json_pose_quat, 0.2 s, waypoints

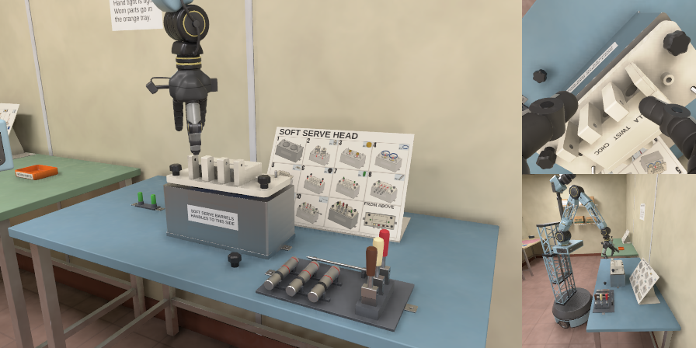R 610 20 286, 5 8 -100, 50 86 10, 58, tips 0 -42 176, 30 119 162, 0 39 178, -30 124 157. Base. Camera 6 -876 486, 66 71 -26, 73 -69 -3
{"arm": {"position": [0.610, 0.020, 0.286], "rotation": [0.014, 0.262, 0.964, 0.046], "gripper": 0.058, "thumb": [0.000, -0.042, 0.176], "index": [0.030, 0.119, 0.162], "middle": [0.000, 0.039, 0.178], "ring": [-0.030, 0.124, 0.157]}, "base": [0.000, 0.000, 0.000]}

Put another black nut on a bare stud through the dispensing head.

{"arm": {"position": [0.606, -0.029, 0.283], "rotation": [0.004, 0.138, 0.989, 0.043], "index": [0.030, 0.122, 0.159]}}
